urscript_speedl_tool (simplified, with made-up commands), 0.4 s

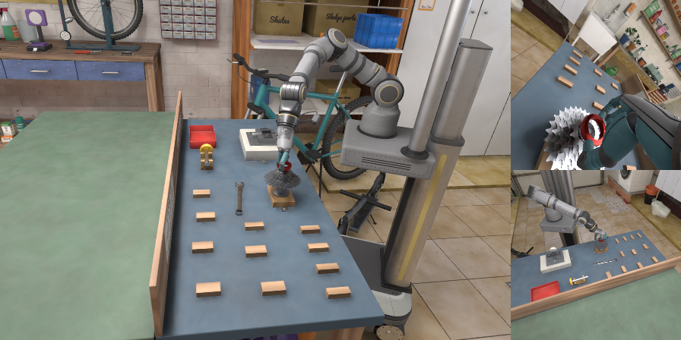R 108 470 873, 0 100 0, -28 0 -96, 23, tips 13 15 91, 13 64 91, 5 38 53. Base. Camera 1377, 3 48 87, 100 -6 0

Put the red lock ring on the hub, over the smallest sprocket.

speedl(in_tool([0.001, 0.002, 0.017, 0.01, 0.05, 0.00]), a=5)
rq_move(229)
set_thumb([0.000, 0.000, 0.000])
set_index([0.000, 0.000, 0.000])
set_middle([0.000, 0.000, 0.000])
set_base([0.000, 0.000, 0.000])
